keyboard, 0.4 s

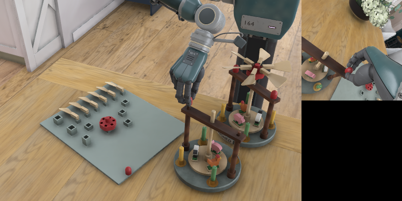R 107 650 837, 0 100 0, -61 0 -79, 12, tips 16 33 124, 23 60 125, 6 59 125, -10 42 56, -22 42 51. Base. Camera 869, 0 62 79, 100 0 0

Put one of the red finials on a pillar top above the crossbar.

> f3 s1 x12
